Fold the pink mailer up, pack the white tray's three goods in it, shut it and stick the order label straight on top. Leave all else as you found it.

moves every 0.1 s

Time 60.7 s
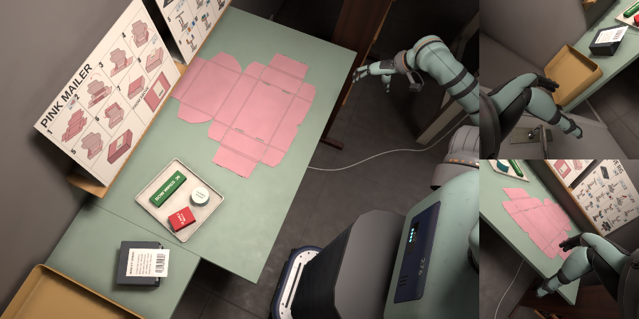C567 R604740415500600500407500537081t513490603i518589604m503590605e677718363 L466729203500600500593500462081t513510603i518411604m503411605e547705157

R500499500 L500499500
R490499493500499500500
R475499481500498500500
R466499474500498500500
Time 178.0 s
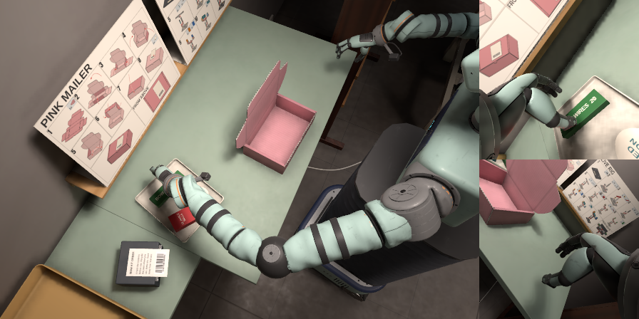C567 R596756454483598503403483519050t513508604i518570606m503570605e699725458 L449772349490599510574514434055t513494604i518427605m503427605e524713283

L500514499
L501504500
hold
hold
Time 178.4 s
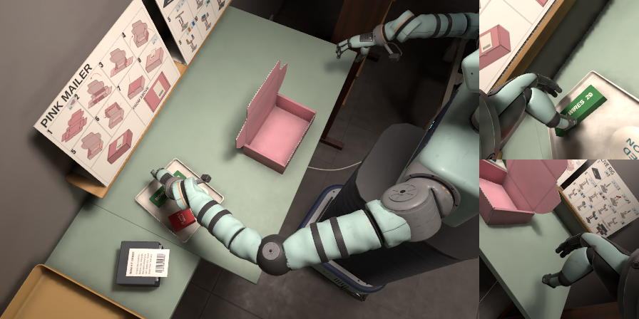C567 R596756454483598503403483519050t513508604i518570606m503570605e699725458 L449776349489599509575514436055t513494604i518427605m503427605e524715284

L500513500
L499527501t500496500i500504500m500503500
L500524501t500490500i500509500m500508500
L501514500t500494500i500506500m500505500
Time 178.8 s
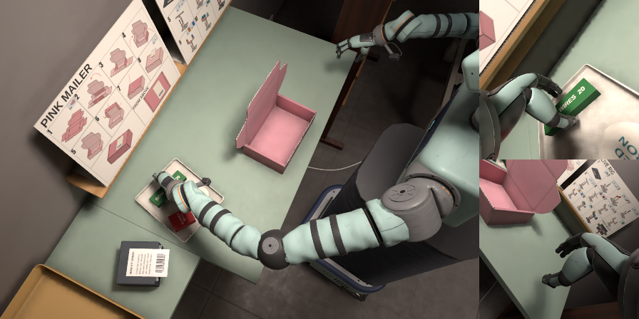C567 R596756454483598503403483519050t513508604i518570606m503570605e699725458 L449784350490599509575514436048t513491604i518431605m503430605e525720288

L501508499t500495500i500505500m500505500
L501505499t500496500i500500501m500505500
L501502500i500499500
L501500500t500500501m500504500
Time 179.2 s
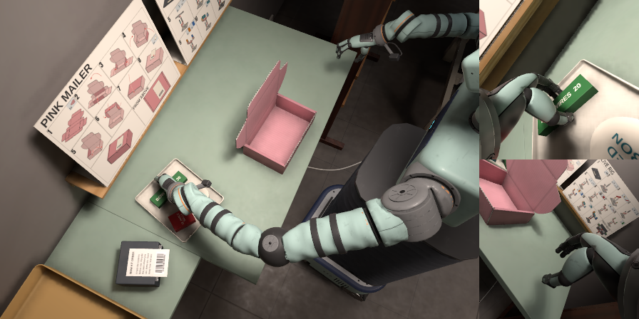C567 R596756454483598503403483519050t513508604i518570606m503570605e699725458 L449788350489599509575514436039t512486604i518434605m503435605e526722290

Lt501494500i500505500m500501500
Lt501486498i500510499m500503499
Lt502479495i499514498m501506499
hold
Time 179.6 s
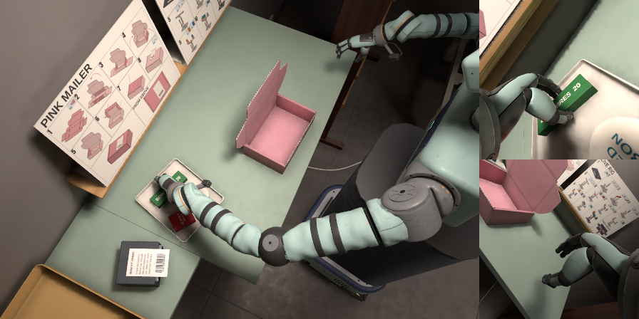C567 R596756454483598503403483519050t513508604i518570606m503570605e699725458 L449788350489599509575514436035t513484604i518437605m503436605e526722290

Lt502479495i499514497m500509498
hold
L501497499
L501491499
L501482500
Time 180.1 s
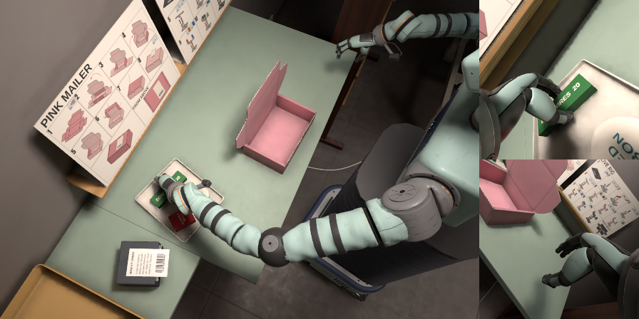C567 R596756454483598503403483519050t513508604i518570606m503570605e699725458 L449787350489599509575514436035t513484605i517437605m503437605e526721289

L501467500
L503456499
L510457499500499500500
L519466499e500477478
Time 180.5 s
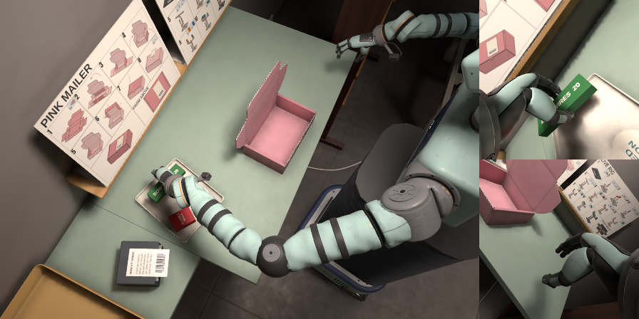C567 R596756454483598503403483519050t513508604i518570606m503570605e699725458 L450771350489599509576514436035t513484605i517437605m503437605e524713282

L534480498500498499500e505482472
L548492497500498499500
L553497496500498499500t500480495i500514497
L553498496501498499500
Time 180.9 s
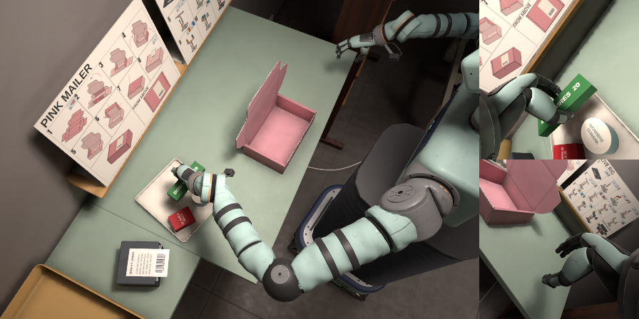C567 R596756454483598503403483519050t513508604i518570606m503570605e699725458 L468766348488599508578514439035t513484605i517437605m503437605e528707269

L552499497500498499500
L550499499500498499500
L547500503
L545500506500498499500
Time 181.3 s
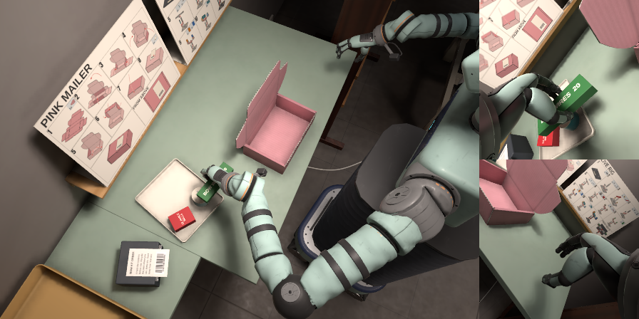C567 R596756454483598503403483519050t513508604i518570606m503570605e699725458 L490766348488599508579515441035t512484604i518437605m503437605e533708261

L542499510
L540500513500498500500
L537500518
L535499522500498499500
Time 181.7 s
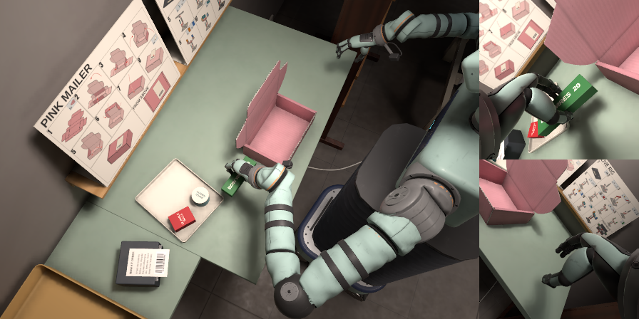C567 R596756454483598503403483519050t513508604i518570606m503570605e699725458 L507766354488599508581515443035t512484604i518437605m503437605e533715263

L533499525
L530499529500499500500
L528500533499498500500
L526499536e498527545
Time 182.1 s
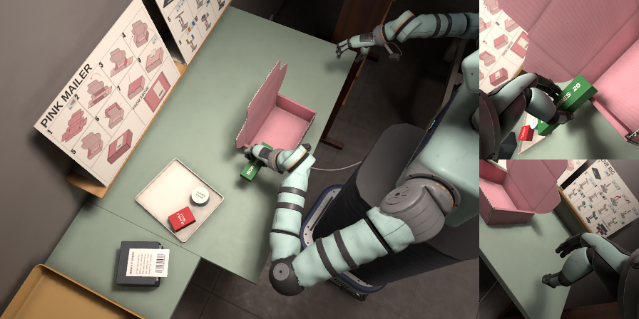C567 R596756454483598503403483519050t513508604i518570606m503570605e699725458 L520766367488599507583514446035t512484604i518437605m503437605e532728277

L524499538500499500500e500523546
L523499538501498500500e504522547
L523499538e507520547
L522499538500499500500e509517547
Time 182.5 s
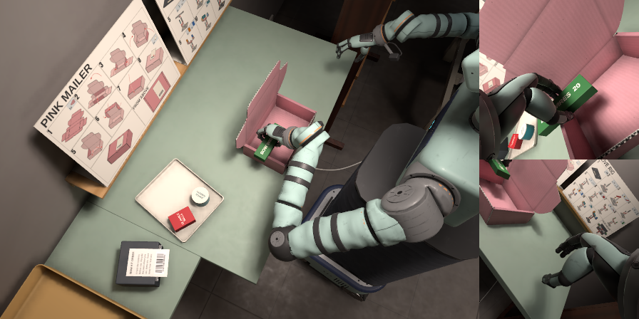C567 R596756454483598503403483519050t513508604i518570606m503570605e699725458 L530767384488599507584514448035t512484604i518437605m503437605e534737298

L522499537500498500500e512514546
L521499534e513510542
L513499520e508504525
L504499505
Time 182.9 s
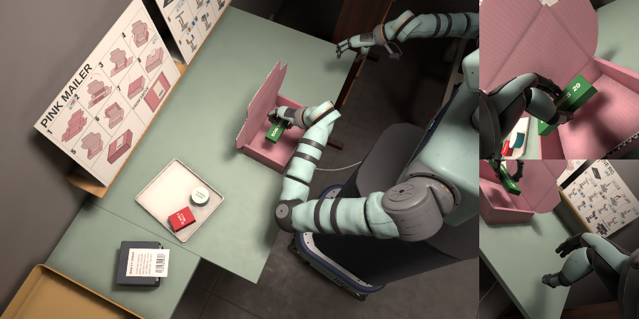C567 R596756455483598503403483519050t513508604i518570606m503570605e699725458 L538767398488599506585513450035t512484604i518437605m503437605e539742314

L500498499501500500500
hold
L499501499
L495517501
